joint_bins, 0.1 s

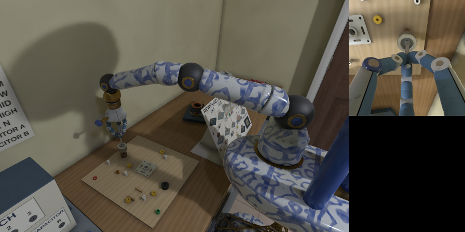R joints -20 70 -2 37 2 73 45, 676 211 144, 1 0 -100, 90 -44 1, 2, tips 0 -7 146, 7 4 146, -10 5 146. Torso joints 590. Base. Camera 64 634 681, 49 -69 -53, -82 -58 0

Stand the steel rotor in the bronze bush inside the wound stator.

128 128 128 128 128 128 128 5 128 128 128 128 128 128 128 128 128 128 128 128 128
